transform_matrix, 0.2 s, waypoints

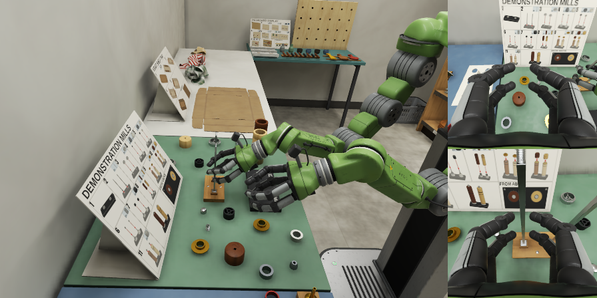R 754 34 907, 85 0 -53, -1 -100 0, 23, tips 18 -19 147, 18 20 147, -18 20 147, -18 -19 147. L 662 276 1025, 90 -7 -44, -8 -100 0, 23, tips 18 19 146, 18 -20 146, -18 -20 146, -18 19 146. Base. Camera 764 823 1480, -4 -85 -52, -100 2 5
right matrix: 0.530 -0.005 0.848 0.754 -0.004 -1.000 -0.004 0.034 0.848 -0.001 -0.530 0.907; gripper: 0.023; thumb: 0.018 -0.019 0.147; index: 0.018 0.020 0.147; middle: -0.018 0.020 0.147; ring: -0.018 -0.019 0.147
left matrix: 0.438 -0.080 0.895 0.662 -0.036 -0.997 -0.071 0.276 0.898 -0.001 -0.440 1.025; gripper: 0.023; thumb: 0.018 0.019 0.146; index: 0.018 -0.020 0.146; middle: -0.018 -0.020 0.146; ring: -0.018 0.019 0.146
base: 0.000 0.000 0.000

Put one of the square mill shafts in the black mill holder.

right matrix: 0.528 -0.004 0.849 0.754 -0.005 -1.000 -0.002 0.034 0.849 -0.003 -0.528 0.907; gripper: 0.014; thumb: 0.018 -0.014 0.147; index: 0.018 0.015 0.147; middle: -0.018 0.015 0.147; ring: -0.018 -0.014 0.147
left matrix: 0.435 -0.083 0.897 0.662 -0.031 -0.997 -0.078 0.276 0.900 0.006 -0.436 1.024; index: 0.018 -0.019 0.146; middle: -0.018 -0.019 0.146
